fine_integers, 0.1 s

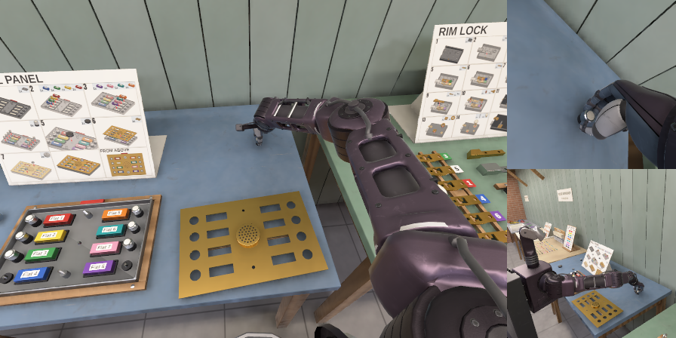R 673 -263 20, 0 0 -100, 96 -26 0, 14, tips 13 26 104, 20 53 105, 5 52 105, -8 34 48, -18 34 43. Base. Camera 124 -31 562, 61 -24 -76, -36 -93 0
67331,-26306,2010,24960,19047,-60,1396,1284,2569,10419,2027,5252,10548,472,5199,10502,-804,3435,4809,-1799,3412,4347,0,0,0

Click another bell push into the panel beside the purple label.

67317,-26189,4054,24958,19048,-62,0,1369,3929,10005,1896,4507,10329,494,4611,10236,-810,3454,4784,-1775,3423,4316,16,11,1
